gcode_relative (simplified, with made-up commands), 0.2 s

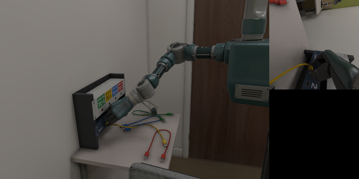R 573 211 88, 74 6 -67, -6 100 2, 4, tips 19 32 124, 20 56 125, 7 45 63, -10 43 56, -22 42 51. Base. Camera 36 881 503, 49 -82 -30, -87 -50 -4

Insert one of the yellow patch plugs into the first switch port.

G91 G1 X0.1 Y0.7 Z1.1 A0.4 B0.2 C0.1 S0.0
M100 (thumb) 1.5 -0.5 0.2
M100 (index) -0.8 1.5 0.2
